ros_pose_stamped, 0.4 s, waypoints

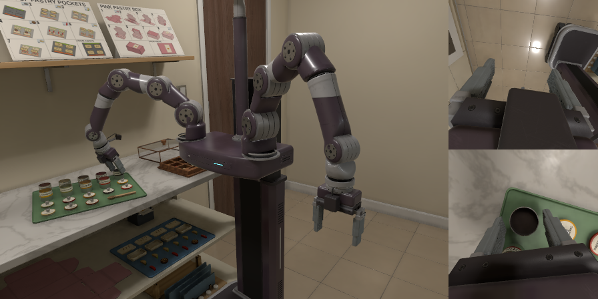R 238 -550 51, -42 -8 -90, -20 98 0, 64. L 174 527 97, 0 0 -100, 0 -100 0, 94. Base. Camera 885 858 542, -67 -69 -27, -71 71 -4
right_pose: {position: {x: 0.2378, y: -0.5495, z: 0.0514}, orientation: {x: 0.099, y: -0.970, z: 0.020, w: 0.221}}
right_gripper: {position: 0.0640}
left_pose: {position: {x: 0.1737, y: 0.5270, z: 0.0974}, orientation: {x: 1.000, y: 0.000, z: -0.001, w: 0.001}}
left_gripper: {position: 0.0940}
base: {forward: 0.0000, left: 0.0000, turn_left: 0.000}

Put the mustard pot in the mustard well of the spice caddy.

right_pose: {position: {x: 0.2380, y: -0.5494, z: 0.0452}, orientation: {x: 0.100, y: -0.970, z: 0.022, w: 0.219}}
left_pose: {position: {x: 0.1735, y: 0.5273, z: 0.0972}, orientation: {x: 1.000, y: 0.000, z: -0.001, w: 0.000}}
